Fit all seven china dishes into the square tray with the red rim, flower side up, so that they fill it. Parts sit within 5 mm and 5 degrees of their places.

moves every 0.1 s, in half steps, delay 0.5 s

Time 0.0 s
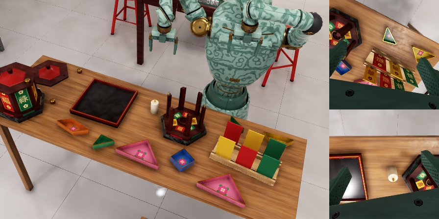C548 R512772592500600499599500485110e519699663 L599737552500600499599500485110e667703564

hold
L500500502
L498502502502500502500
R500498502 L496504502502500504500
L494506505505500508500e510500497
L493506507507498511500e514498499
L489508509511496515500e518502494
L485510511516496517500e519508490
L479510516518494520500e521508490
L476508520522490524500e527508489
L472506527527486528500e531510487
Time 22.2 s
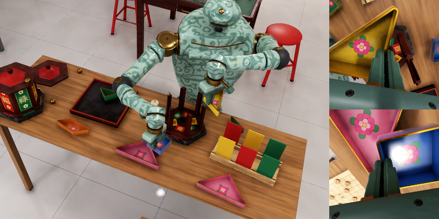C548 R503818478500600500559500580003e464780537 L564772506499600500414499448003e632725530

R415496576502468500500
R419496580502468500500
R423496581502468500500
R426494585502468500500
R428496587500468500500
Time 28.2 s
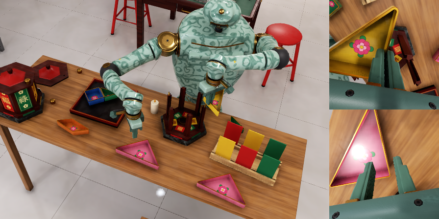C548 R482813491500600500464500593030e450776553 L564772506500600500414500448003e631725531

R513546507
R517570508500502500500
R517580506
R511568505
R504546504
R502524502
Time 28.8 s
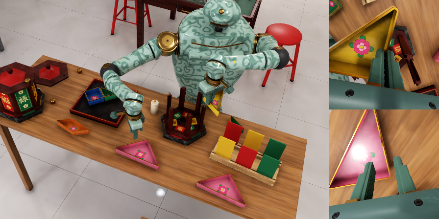C548 R483818491500600500465500594030e450778554 L564772506500600500414500448003e631725531

hold
hold
R498498500500502500470
hold
R500498502
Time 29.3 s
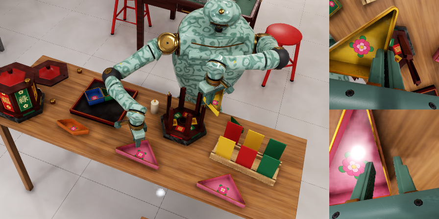C548 R485833492500600500466500594030e451785556 L564772506500600500414500448003e631725531

hold
hold
hold
R500488500
R500476502
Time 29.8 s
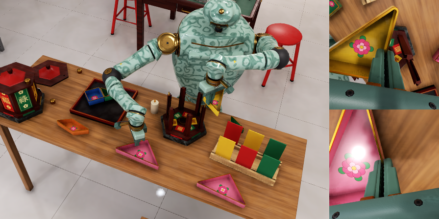C548 R485833492500600500466500594003e451785556 L564772506500600500414500448003e631725531

R500458504
R501444512
R497438536
R496438561
R495440575
R495446575
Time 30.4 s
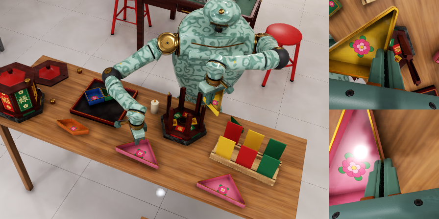C548 R485829492500600501466499594003e451783556 L564772506500600500414500448003e631725531

R495456559
R498468540
R500482522
hold
hold
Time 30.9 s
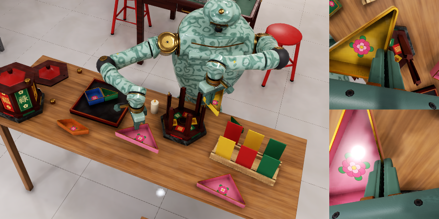C548 R484815505500600500466500594003e445773563 L564772506500600500414500448003e631725531

hold
B500499497
B500496490
B500491480
B500486469
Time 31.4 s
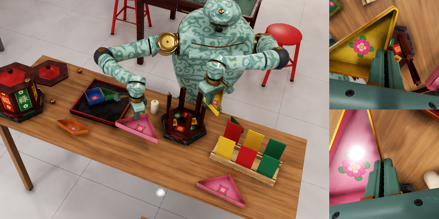C548 R484810512500600500466500594003e441766570 L564772506500600500414500448003e631725531

B499482458
R498498502 B498478448
B498474441
B498471433
B498469427
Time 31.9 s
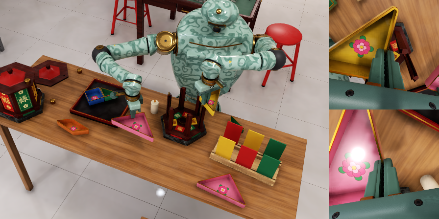C548 R477809516500600500470500595003e438766573 L557772506500600500412500452003e627725529

R500498502498500500500 B498467423
B498465420
B497465420
B497465419
B497466421
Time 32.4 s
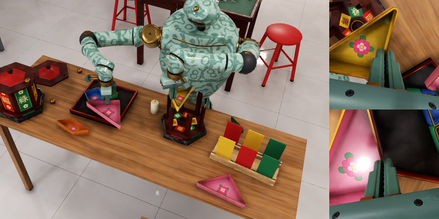C548 R443810539500600500491500600003e419766602 L519772513500600500404500471003e595725521

B497467423
B498470430
B498473436
B499476443
B499479452
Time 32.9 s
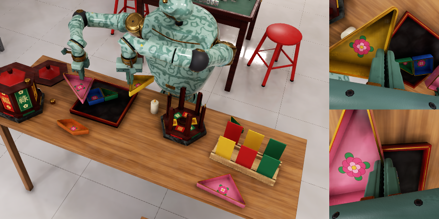C548 R403810588500600500523500597003e399766660 L467772538500600500400500504003e537725522

B499483461
B499488472
B500493483
hold
hold
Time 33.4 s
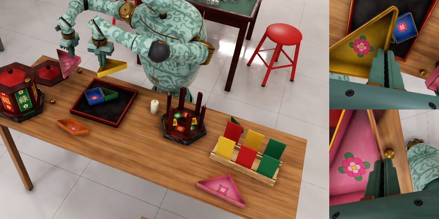C548 R386810628500600500545500589003e398766699 L436772566500600500404500526003e501725534

hold
hold
hold
hold
hold
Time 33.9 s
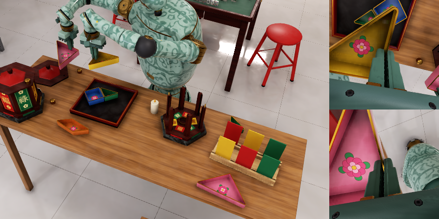C548 R383810639500600500550500587003e400766709 L430772574500600500405500532003e492725538

L497518508
L490542519
L481570530500502500500
L475588536
L473596539500502500500
L474598541
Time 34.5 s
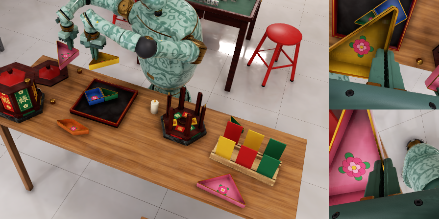C548 R383810638500600500550500587003e399766708 L430772573500600500405500532003e492726538

L476598540500502502500
L475594538
L479576532
L486556523
L493528513
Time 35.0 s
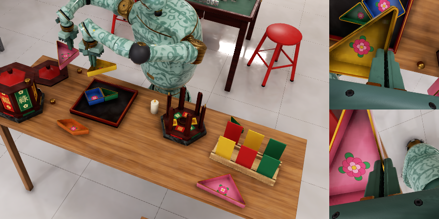C548 R383810639500600500550500587003e399766708 L424793582501600500406501533003e483740543

L498508504
hold
hold
hold
hold
